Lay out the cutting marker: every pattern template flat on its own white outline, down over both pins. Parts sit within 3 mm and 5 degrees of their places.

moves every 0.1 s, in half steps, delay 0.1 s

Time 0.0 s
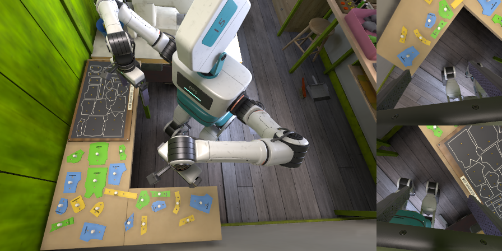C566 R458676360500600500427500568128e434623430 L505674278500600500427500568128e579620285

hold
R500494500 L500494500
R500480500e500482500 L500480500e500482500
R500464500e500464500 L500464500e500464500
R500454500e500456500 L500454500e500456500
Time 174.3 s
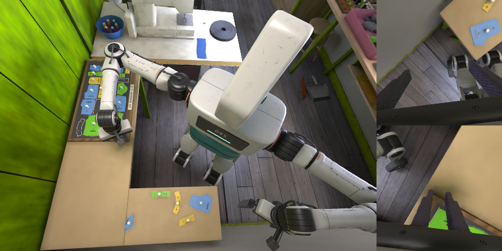C566 R439731321499600500411500454026e435660396 L584699241500600500414500551128e659638246

R565500400499454498500
R568500400500452500500e477494374 Le500500500
R572500402498452501500e490488371
R573498403497452500500e501496375
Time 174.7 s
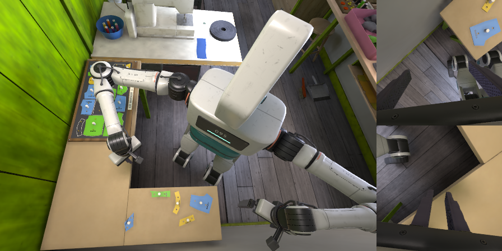C566 R454731299500600501434501425026e427660369 L584699241500600500414500551128e659638246

R576500406499452498500e512502379
R577500408499452498500e523502380
R574502413497456500500e530500392
R567508424497460500500
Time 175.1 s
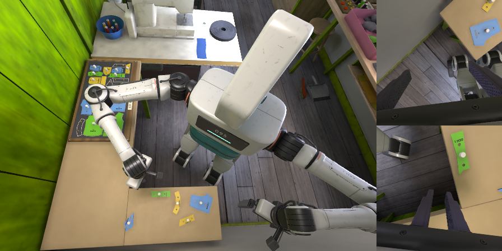C566 R470731278500600501465501406026e430660341 L584699241500600500414500551128e659638246

R556516439499466498500
R544524453499474498500
R530530470497484500500
R517536483497492500500
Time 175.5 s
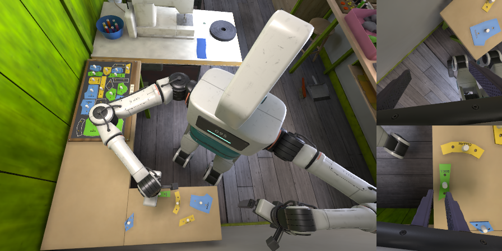C566 R483734264500600501491501400026e437661323 L584699241500600500414500551128e659638246

R509536492500496500500
R503532497500498500500
R500522500
hold
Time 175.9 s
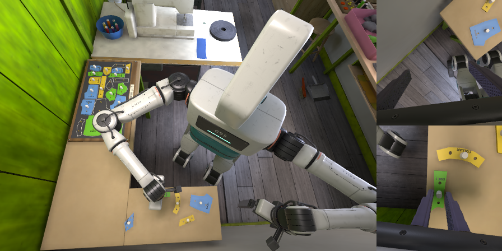C566 R486742262500600501495501400026e439666320 L584699241500600500414500551128e659638246

hold
R500500500
hold
R500500500500500500483
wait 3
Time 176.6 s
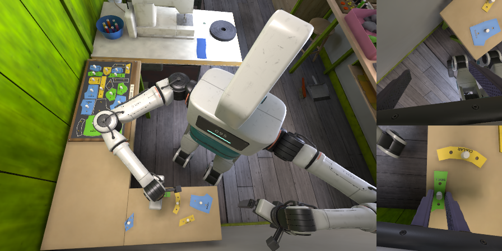C566 R485743262500600500495500400026e439666320 L584699241500600500414500551128e659638246

hold
hold
R500498500500500500497
R500496500500500500497
R498482501500500500497
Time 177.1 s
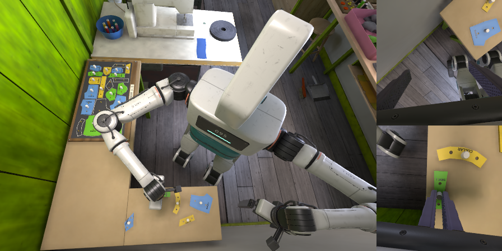C566 R486743262500600500495500400012e439666320 L584699241500600500414500551128e659638246

R495460504500500500505
R487448516
R475448533
R462458555
